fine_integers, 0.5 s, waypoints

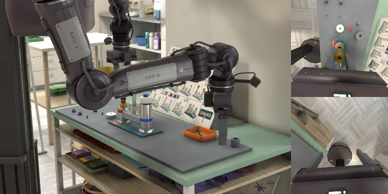R 476 -37 178, 0 0 -100, 0 -100 0, 110. L 159 564 191, 1 1 -100, 79 61 1, 34. Base. Camera 335 -1282 608, -5 97 -25, 100 4 -2
47618,-3742,17817,31405,3,-21,11000,15926,56377,19148,13897,28126,125,3429,0,0,0

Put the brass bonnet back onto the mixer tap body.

47695,-3651,17778,31391,4,-16,11000,15907,56460,13808,14170,28102,10,2381,8,-9,-2
